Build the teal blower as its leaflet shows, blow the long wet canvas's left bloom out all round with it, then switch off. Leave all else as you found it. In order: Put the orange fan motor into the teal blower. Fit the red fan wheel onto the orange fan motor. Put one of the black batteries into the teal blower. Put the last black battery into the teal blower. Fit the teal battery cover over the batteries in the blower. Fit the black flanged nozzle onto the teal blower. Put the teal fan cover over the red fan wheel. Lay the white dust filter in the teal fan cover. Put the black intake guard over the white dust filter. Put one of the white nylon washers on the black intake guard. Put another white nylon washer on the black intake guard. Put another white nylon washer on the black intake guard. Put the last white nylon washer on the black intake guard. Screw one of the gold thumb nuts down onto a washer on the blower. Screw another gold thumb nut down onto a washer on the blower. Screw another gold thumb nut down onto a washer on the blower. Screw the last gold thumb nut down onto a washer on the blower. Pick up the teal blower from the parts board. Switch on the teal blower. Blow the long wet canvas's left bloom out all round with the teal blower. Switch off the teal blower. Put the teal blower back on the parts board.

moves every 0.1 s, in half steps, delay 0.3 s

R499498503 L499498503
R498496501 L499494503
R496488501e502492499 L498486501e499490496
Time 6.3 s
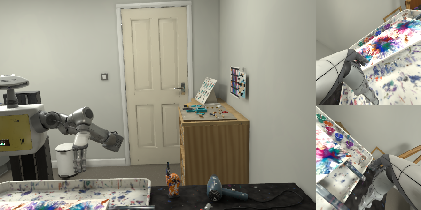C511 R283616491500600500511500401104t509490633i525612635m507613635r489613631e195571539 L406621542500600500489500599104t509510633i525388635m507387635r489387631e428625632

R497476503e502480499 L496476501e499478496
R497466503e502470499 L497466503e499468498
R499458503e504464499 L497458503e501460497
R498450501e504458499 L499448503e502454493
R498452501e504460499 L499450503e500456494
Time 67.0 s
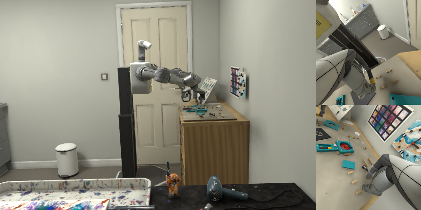C511 R583604809500600500583500555008t516534634i517568635m507547580r489544571e506537728 L568616922501600500599499510029t513481634i516420635m507452568r489453560e548552993

L503500446497402499500t500486498e469500534
L503500446497400499500t500486498
L503500448497400497500t500486498
L501502447499402496500t500486498
L498500446497402499500t500486498e480566498
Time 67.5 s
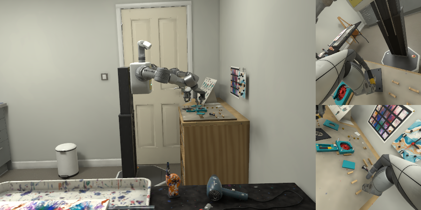C511 R583604809500600500583500555008t516534634i517568635m507547580r489544571e505537728 L569614909500600502558499582029t513481634i516420635m507452568r489453560e542552999

L498498444497402497500t500486498
L500498445496400495500t500486498
L502498442496400495500t500486498
L503498442499400496500t500486498
L504500444501400497500t500486498
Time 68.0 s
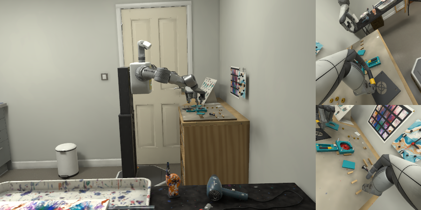C511 R583604809500600500583500555008t516534634i517568635m507547580r489544571e506537728 L570615894499600502469498595029t513481634i516420635m507452568r489453560e537564999

L501500447501404497500t500486498
L499504454501412497500t500486498
L499514465503434497500t500486498
L497530480503464497500t500486498
L497542492501486497500t500486498e490516484
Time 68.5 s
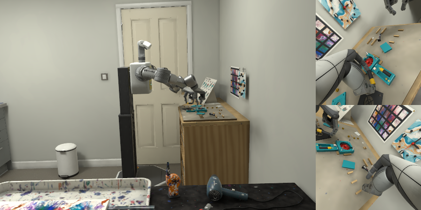C511 R583604809500600500583500555008t516534634i517568635m507547580r489544571e506537728 L571615879499600500405499533029t513481634i516420635m507452568r489453560e543592972

L498544501t500486498
L499534503t500486498
Lt500486498
L498502501t500486498
Lt500486498
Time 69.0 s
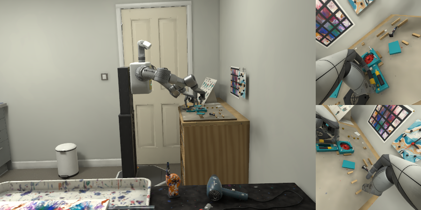C511 R583604809500600500583500555008t516534634i517568635m507547580r489544571e506537728 L572623874500600500400500500029t513481634i516420635m507452568r489453560e541600958

Lt500486498
Lt500486498
Lt500486498
L497498503t500486498
Lt500486498
Lt500486498
L499498503t500486498
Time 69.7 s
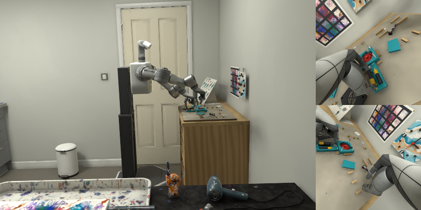C511 R583604809500600500583500555008t516534634i517568635m507547580r489544571e506537728 L572625874500600500400500501029t513481634i516420635m507452568r489453560e541601958

Lt499486498
Lt499486498
L496498501499500492500t499486498
L494500502499500485500t499485497
L494502502501500483500t499485497
L494502502499498485500t499485498
L496504501499500492500t499486498
L497506503t499486498
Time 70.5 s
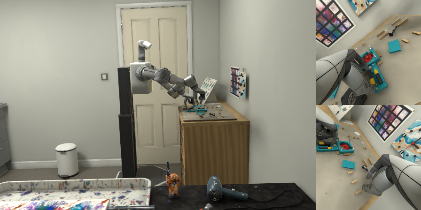C511 R583604809500600500583500555008t516534634i517568635m507547580r489544571e506537728 L572625874507600500400507501029t513481634i516420635m507452568r489453560e540601959

L499506503t499486497
L499506503t499486497
Lt499486498
Lt499486498
L499502503t499486498
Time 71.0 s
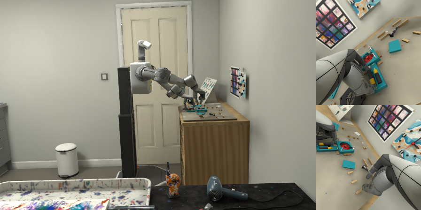C511 R583604809500600500583500555008t516534634i517568635m507547580r489544571e506537728 L572627874512599500401512501029t513481634i516420635m507452568r489453560e539602960

Lt499486498
Lt499489498i501510498
L499500503t500496500i501504500
L499496503t500501500i500499500
hold
Lt500501500
Lt500501500i500499500
Lt500503500i500497500
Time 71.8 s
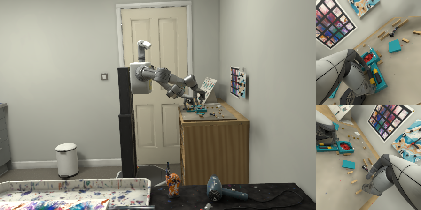C511 R583604809500600500583500555008t516534634i517568635m507547580r489544571e506537728 L572627874512599500401512501031t513483634i516418636m507452568r489453560e539602960

Lt499503500
Lt500502500i500497500m500501503r500501503
Lt500499500m500501505r500502505
Lt500499500i500497500
Lr500501502
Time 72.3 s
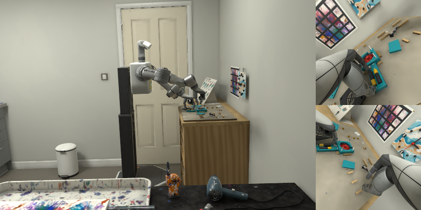C511 R583604809500600500583500555008t516534634i517568635m507547580r489544571e506537728 L572627874512599500401512501035t513485634i516416635m507452568r489453560e539602960

L498490501499500503500i500497500m500500501
L498484501500500506500i500497500
L500488500501502515500i500499500m500500502r500500502e514488497
L503494501498502520500i500501500m500500504r500501504
L501496502499502515500i500501500m500500505r500501505
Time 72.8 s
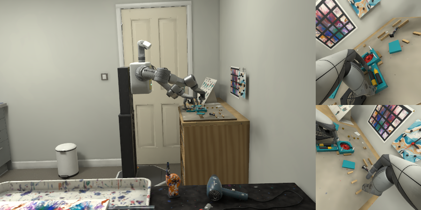C511 R583604809500600500583500555008t516534634i517568635m507547580r489544571e506537728 L572626874511599500401511501035t513485634i516413635m507453573r489455565e539602959

Lm500500505
Lr500500502
Lr500500501
Li500502500m500500501r500500501
Lt501496500i500505500
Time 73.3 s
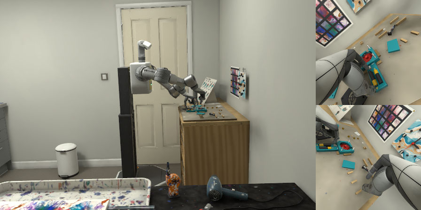C511 R583604809500600500583500555008t516534634i517568635m507547580r489544571e506537728 L571625874500600500400500502035t513485634i516414635m507453579r489456570e541601959

Lt501493500i500508500
Lt502490500i500510500
Lt502491500i500511500
Lt502491500i500505500
Lt500498500i500505500
Lt501498500
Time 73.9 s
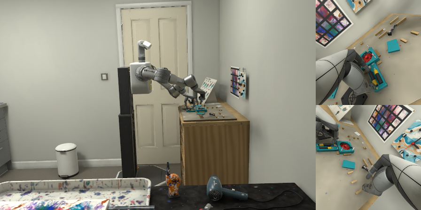C511 R583604809500600500583500555008t516534634i517568635m507547580r489544571e506537728 L571625874500600500400500502021t514475634i516425636m507453580r489456571e541601959

Lt500501500i500502500
Lt500495499i500506498m500500499r500500499
Lt500500501i499500500m499500500r500500501
Lt500501500i499500500m499500500
Lt500496499i501504499m500500499r500500499
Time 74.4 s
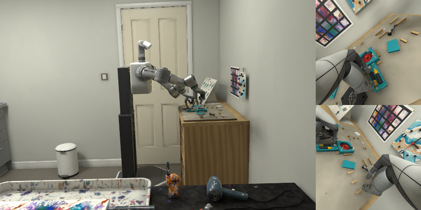C511 R583604809500600500583500555008t516534634i517568635m507547580r489544571e506537728 L571625874500600500400500502015t515472634i517429636m507453580r489456571e541601959

Lt500498500i500499500m501500500r500500499
Lr500501500
Lm500500501r500500501
hold
hold
hold
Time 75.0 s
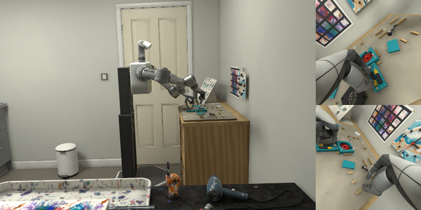C511 R583604809500600500583500555008t516534634i517568635m507547580r489544571e506537728 L571625874500600500400500502011t515469634i517431635m507453580r489457571e541601959

hold
L499500503
L499504503
L499508503
L498510501
L498512501
L496514501
L497516503
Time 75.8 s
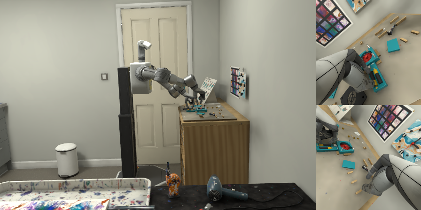C511 R583604809500600500583500555008t516534634i517568635m507547580r489544571e506537728 L572626874500600500400500502012t515469634i516430635m507453580r489456572e540601959

hold
L499514503t500501500
L499502503
L497488503
L497476503
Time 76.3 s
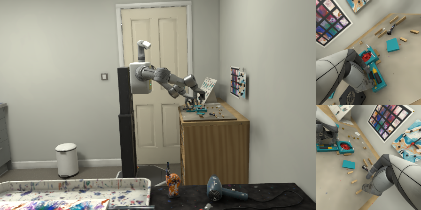C511 R583604809500600500583500555008t516534634i517568635m507547580r489544571e506537728 L572627874500600500400500502012t515469634i516429635m507453580r489456572e540601959

L497470503
L496480501
L496492501
hold
hold
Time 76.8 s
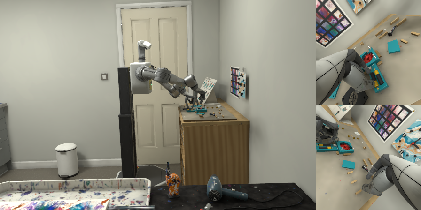C511 R583604809500600500583500555008t516534634i517568635m507547580r489544571e506537728 L572623874500600500400500502012t515470634i516429635m507453580r489456572e541601958

R500502513500496500500t500498500i500502501 L499476503e513486495
R501508523500492500500t499494500i499506501 L500454506e521478495
R503514533500488500500t498491500i499509500 L504450524500506500500
R505518540500484500500t498489500i499510500 L510458547500514500500
R507522552500480500500t498489500i500511500 L518468583500524500500
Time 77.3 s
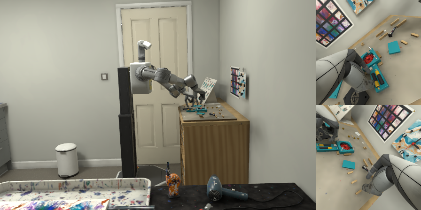C511 R583604810500600500582500557009t516533634i517569636m507547580r489544571e507538729 L572619874500600500400500502012t515470634i516429635m507453580r489456572e543598958

R508526561500476500500t498491500i500509500 L524478608500530500500
R508528567499474498500 L527480622500534500500e448438653
R510530566499474498500 L527482622500534500500e435424651
R509528563500474500500i500501500 L526482620500534500500
R507526557500476500500 L527480617498534501500
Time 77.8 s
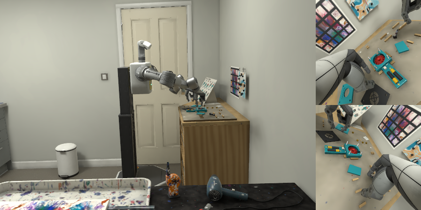C511 R585610821500600500572500569030t513519635i516583636m507547580r489544571e516544733 L576610890500600500402500518012t515470634i516429635m507453580r489456572e540591978

R506524549502480499500 L524482608498532501500
R507518538502484499500 L522484596499528498500
R502516525500488500500 L517488575499520498500
R501514515 L512490553500514500500
R500508506 L505494526
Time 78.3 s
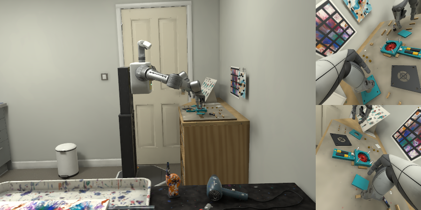C511 R588618838500600500554500584034t513516635i516585636m507547580r489544571e529550743 L583606922500600500413500549012t515470634i516429635m507453580r489456572e520568999

L500496506500502500500
hold
R497498497
hold
hold
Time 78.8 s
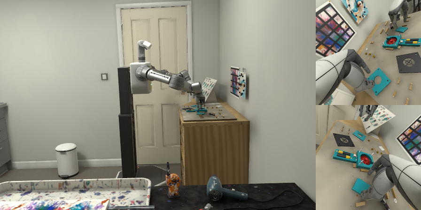C511 R589621842500600500550500587034t513516635i516585636m507547580r489544571e532553746 L586604934500600500419500559012t515470634i516429635m507453580r489456572e512557999

L497500497
R499500498 L498502494
hold
L497498499
hold
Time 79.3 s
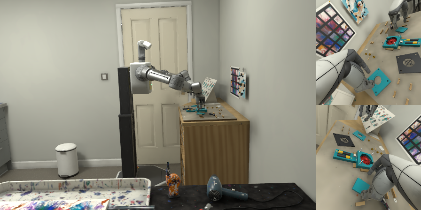C511 R589621841500600500550500587034t513516635i516585636m507547580r489544571e532553746 L586604934500600500419500559012t515470634i516429635m507453580r489456572e512557999

hold
R497514499
R499528498
R499530498
R498526501
R498522501
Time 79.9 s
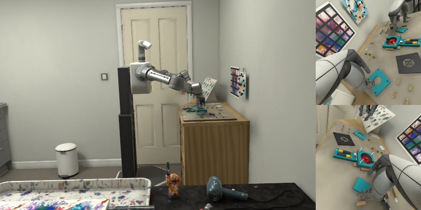C511 R589624841500600500550500587034t513516635i516585636m507547580r489544571e532553746 L586604934500600500419500559012t515470634i516429635m507453580r489456572e513558999

R497518499
R497514499
R497512499
R497506499
hold
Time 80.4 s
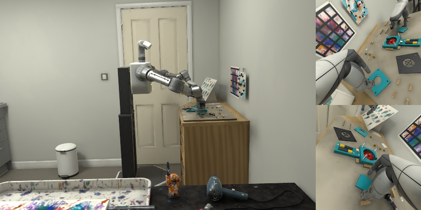C511 R590631841500600500550500587034t513516635i516585636m507547580r489544571e531559747 L586604934500600500419500559012t515470634i516429635m507453580r489456572e513558999

hold
Rt501504500i500496500
Rt501505500i500495500
R498500501t501505500i500494500
Rt501504500i500494500
Rt501505500i500494500
R497498499t500501499i500498499
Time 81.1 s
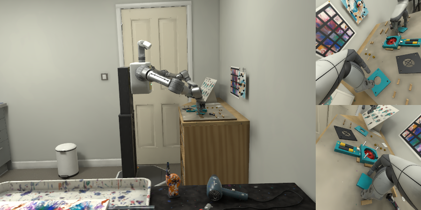C511 R590632841500600500550500587030t513519635i516582636m507547580r489544571e531559747 L586604934500600500419500559012t515470634i516429635m507453580r489456572e513558999

Rt500507498i501492498m500500499r500500499
Rt501513497i502486497m500500496r500500497
Rt501518496i502483496
Rt501517496m500500497r500500497
Rt501518496i502483496m500500497r500500497
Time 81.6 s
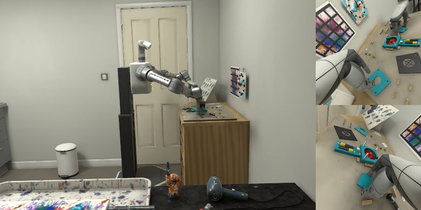C511 R590632841500600500550500587025t514521634i516578635m507547580r489544571e531560747 L586604934500600500419500559012t515470634i516429635m507453580r489456572e513558999

Rt501517497m500500497r500500497
Rt501517497m500500497r500500497
Rt501517497m500500497r500501497
Rt501517496m500500497r500501497
R497486499t501517496m500500497r500501497e507486502
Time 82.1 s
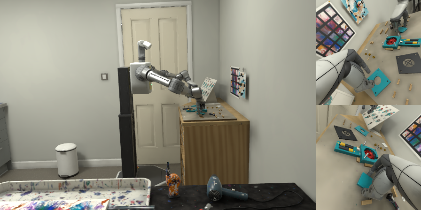C511 R590632841500600500550500587023t514523634i517577635m507547574r489544566e531560747 L586604934500600500419500559012t515470634i516429635m507453580r489456572e513558999

R497464499t501517496m500500497e508470497
R496446501t501517496m500501498r500501498
R493436504t501517496m500501498
R485438518499492498500t501517496m500501499r500501499
R472452535500480500500t501517497
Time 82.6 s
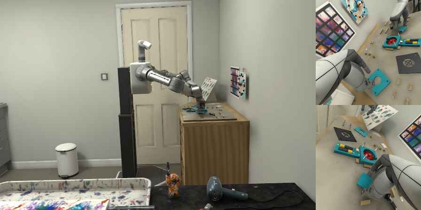C511 R590628841500600500550500587023t514523634i517577635m507547569r489545562e532556747 L586604934500600500419500559012t515470634i516429635m507453580r489456572e513558999

R457472559500468500500t501517497
R442488583500460500500t501517497
R434496597501454502500t501517496
R433500595501454502500t501517496
R444510576500464500500t501517496
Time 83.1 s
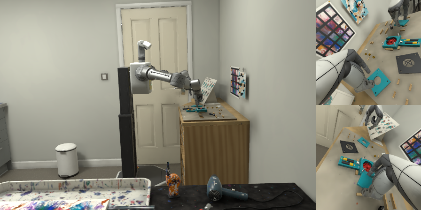C511 R584615849501600500537500593024t514523634i517577635m507548568r489546560e535548748 L586604934500600500419500559012t515470634i516429635m507453580r489456572e513558999

R463524546500478500500t501517496
R482538521501488502500t501517496
R493544504t501517496
R497534499t501517497
R497516497t501517497e501504504
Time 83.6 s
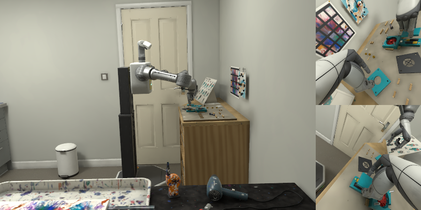C511 R569618871501600499503501600024t514523634i517577635m507548568r489546560e547551762 L586604934500600500419500559012t515470634i516429635m507453580r489456572e513558999

Rt501517497e503494501
Rt501517496
Rt502517496
R499500498t502517496
R500506500499502498500t502517496
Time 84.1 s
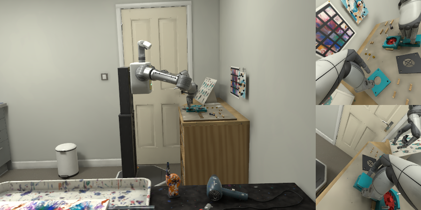C511 R568625871500600500501500600024t514523634i517577635m507548568r489546560e547555764 L586604934500600500419500559012t515470634i516429635m507453580r489456572e513558999

R498508501t502517496
R497508499t502517497
R497506499t502517497
R497506499t502517497
R497506499
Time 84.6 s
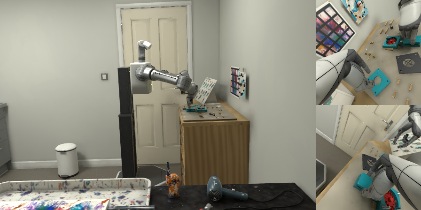C511 R569626872500600499502501600024t514523634i517577635m507548568r489546560e547556764 L586604934500600500419500559012t515470634i516429635m507453580r489456572e513558999

R497506499
hold
hold
R497500497t501513498i501487498
R497498497t500504499i500496499
Rt500499500i501500500
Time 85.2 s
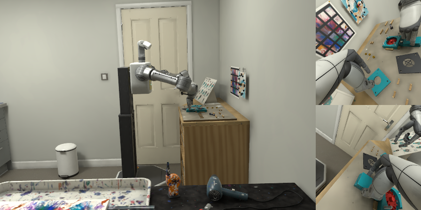C511 R569628872501600499502501600024t514523634i517577635m507548568r489546560e547557765 L586604934500600500419500559012t515470634i516429635m507453580r489456572e513558999

Ri500501500
R497498499t500499500
Ri500501500
Rt499497500i500503500
Rt499496500i500504500
Ri500503500m500500501r500500501
Rt500499500m500499506r500498505
Rr500497507
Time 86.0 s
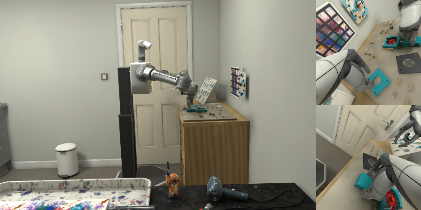C511 R569628872500600499502501600029t513519634i517581635m507548568r489546560e547557764 L586604934500600500419500559012t515470634i516429635m507453580r489456572e513558999

R497488499m500500506r500497507
R499480498i499501500m500500506r500499506
R501478497m500500506
R502482499
R500490500r500500501
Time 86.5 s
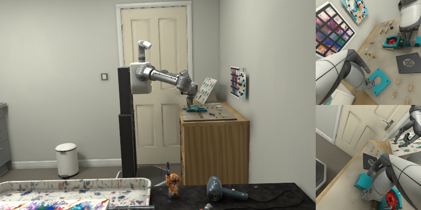C511 R569627872500600499502501600032t513517634i517583635m507548574r489543567e547557764 L586604934500600500419500559012t515470634i516429635m507453580r489456572e513558999

R499496498
hold
hold
R506498498t500501500i500498500m500500501
R513498500502500499500t501505500i500495500
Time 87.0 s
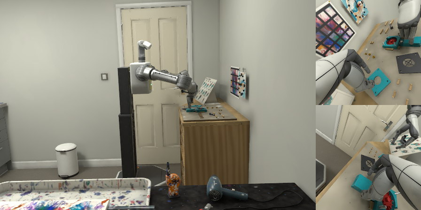C511 R569624872500600499502501600032t513517634i516584635m507547580r489543571e547554764 L586604934500600500419500559012t515470634i516429635m507453580r489456572e513558999

Rt501508500i500491500
R502498499t501510500i500490500
Rt501508500i500495500
Rt500503500i500496500
Rt500503500
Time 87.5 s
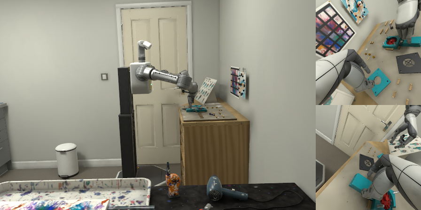C511 R571624872500600500502500600021t514524634i516576636m507547580r489543571e548554765 L586604934500600500419500559012t515470634i516429635m507453580r489456572e513558999

Rt500502499i501494499m500500499
R497502499t500500501i500499500m500499500
R497508497t500502500i500497500
R497510497t501508498i501493498m500500498r500501498
R497510499t500501500i500501500m500501500r500500501
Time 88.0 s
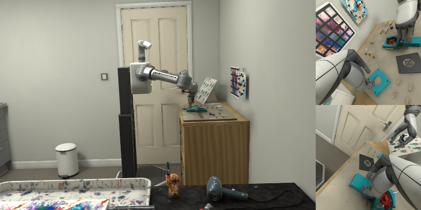C511 R572624872501600500502500600013t515530634i517570635m507547580r489543571e548554765 L586604934500600500419500559012t515470634i516429635m507453580r489456572e513558999

R497510499r500500501
R497512499t499495501i499506501
R497516499i498507501m500500501
R497520497t499494501i498508502
Ri498509502
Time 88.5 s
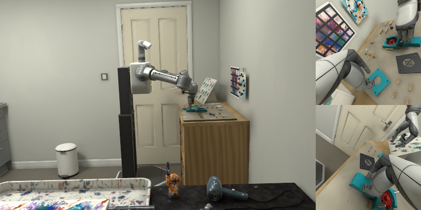C511 R572625872501600500502500600008t516533633i517567634m507547580r489543571e547555765 L586604934500600500419500559012t515470634i516429635m507453580r489456572e513558999

R499520496t499494502i498510503
Rt498493502i498511503
Rt498492502
R499516496i498513502
R499504496t498491502i498514502
R499486496t498490502i498515502
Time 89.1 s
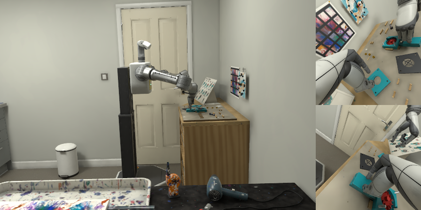C511 R571625872501600500502500600008t516533634i517567635m507547580r489543572e548555765 L586604934500600500419500559012t515470634i516429635m507453580r489456572e513558999

R497466497i499506500
R495450498t500501499i501495499
R495452498t501505499i501492499
R497464499t501506499
R498480501
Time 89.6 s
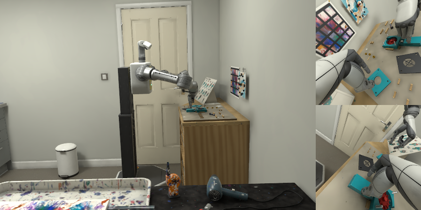C511 R572619872501600500502500600023t514524635i515578636m507547580r489543572e548551764 L586604934500600500419500559012t515470634i516429635m507453580r489456572e513558999

hold
Ri500499500
hold
hold
Rt499496501i500506501m499500504
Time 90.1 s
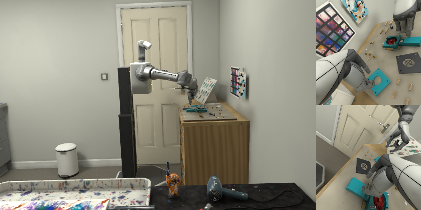C511 R571615872501600500502500600014t515530634i516572636m507547580r489543572e548548764 L586604934500600500419500559012t515470634i516429635m507453580r489456572e513558999

Rt497484502i500518502m499501520
Rt495473501i503527502m497522544
Rt495469499i507531499m497557549
Ri506519498m500559533
Rt498485497i507513497m503543510
Ri504506498m503518500
hold
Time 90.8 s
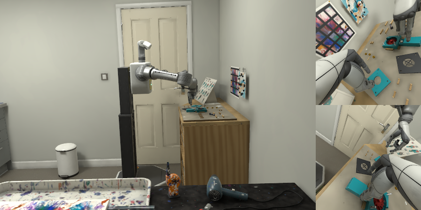C511 R571615872500600500502500600077t510500636i521604637m504582632r489543572e548548764 L586604934500600500419500559012t515470634i516429635m507453580r489456572e513558999

R500498494500502500500t500502500i501500500m500498500
R514500480500510500500t501506501i500496501m500492500
R529500462501520502500t501509501i500492501m500489500
R547500440501534504500t502510500i500489500m500489500
R563498424503544501500t502510500i500490500m500489500
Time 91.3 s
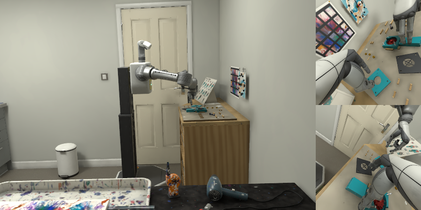C511 R572615872500600500503500600104t509491633i526612635m507611635r489543572e548548763 L586604934500600500419500559012t515470634i516429635m507453580r489456572e513558999

R575498411503550501500t501509500i500491500m500489500
R582500405501552502500t501509500i500490500m500489500
R582500405501554502500t502510500i500490500m500489500
R582500405501556504500t502509500i500490500m500489500e475500475
R581500403501556502500t502509500i500490500m500489500e478502480
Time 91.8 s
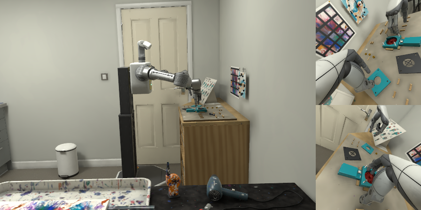C511 R586615855498600502535499594074t511506634i526598636m507594635r489543572e540549753 L586604934500600500419500559012t515470634i516429635m507453580r489456572e513558999

R578500408501552502500t502509500i500490500m500489500e485508488
R566504421501546502500t502509500i500489500m500495500e492512494
R550512441500536500500t501509500i500494500m500496500e498512501
R527526468499520498500t500503500i500494500e499522504
R508536491t501503500
